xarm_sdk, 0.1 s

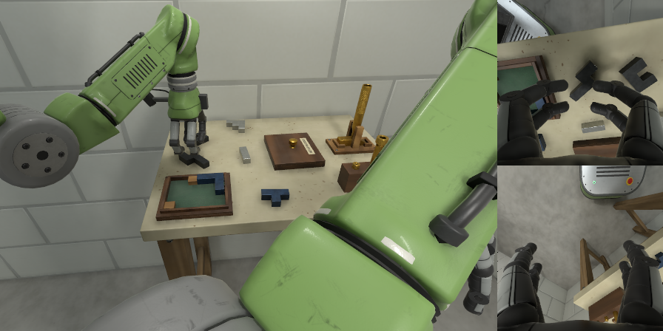R 393 -236 106, 0 0 -100, 0 100 0, 126, tips 18 -74 147, 18 74 147, -18 74 147, -18 -74 147. L 436 238 48, 0 -1 -100, 79 61 0, 32, tips 19 24 132, 18 -24 131, -18 -24 131, -18 24 131. Base. Camera 112 -220 383, 62 53 -58, 65 -76 0
right.set_servo_cartesian([393.2, -236.2, 106.4, 180.0, -0.1, -180.0])
right.set_gripper_position(850)
right.move_thumb(18.4, -73.8, 146.7)
right.move_index(18.4, 73.6, 146.7)
right.move_middle(-18.4, 73.6, 146.7)
right.move_ring(-18.4, -73.6, 146.7)
left.set_servo_cartesian([436.0, 238.4, 47.7, -179.8, 0.2, 127.6])
left.set_gripper_position(216)
left.move_thumb(18.6, 24.0, 131.5)
left.move_index(18.4, -24.0, 130.9)
left.move_middle(-18.4, -23.9, 131.1)
left.move_ring(-18.4, 23.8, 130.7)
base.move(0.0, 0.0, 0.0)

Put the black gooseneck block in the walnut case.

right.set_servo_cartesian([393.5, -236.1, 106.3, 180.0, -0.1, -180.0])
left.set_servo_cartesian([438.6, 244.2, 38.1, -179.7, 0.2, 120.1])
left.move_thumb(18.6, 23.6, 130.7)
left.move_index(18.4, -24.2, 130.8)
left.move_middle(-18.4, -24.0, 131.1)
left.move_ring(-18.4, 23.9, 130.6)
